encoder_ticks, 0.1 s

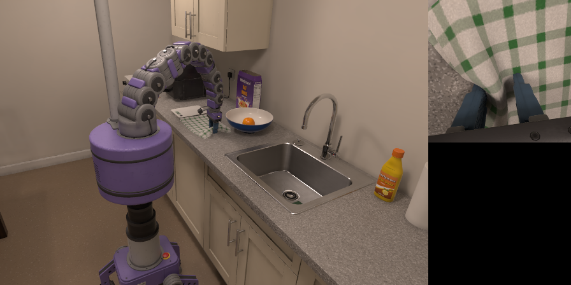R joints -20 22 -6 19 14 12 19, 547 272 924, 0 7 -100, -1 100 7, 38. Torso joints 232. Base. Camera -248 -1178 1674, 43 78 -45, 88 -48 2
1824,2297,1979,2265,2212,2184,2259,38,232,0,0,2048

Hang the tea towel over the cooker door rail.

1808,2299,1995,2265,2232,2181,2229,28,232,0,0,2048
